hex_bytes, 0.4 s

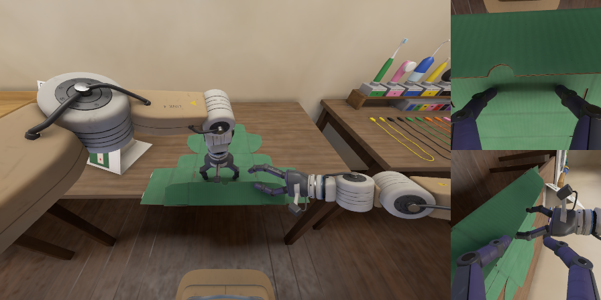R 95 394 275, -82 39 41, -35 -92 18, 50, tips 0 -31 146, 0 35 147. L -20 466 336, 1 99 12, -100 1 -1, 90, tips 0 54 146, 0 -53 146. Base. Head 0 44. Camera 485, 0 70 72, 100 0 0

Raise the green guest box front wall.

7F298B6257D8A266DD8EA8007D17FC800800800800800800800800800457800800800800800800800800800800800
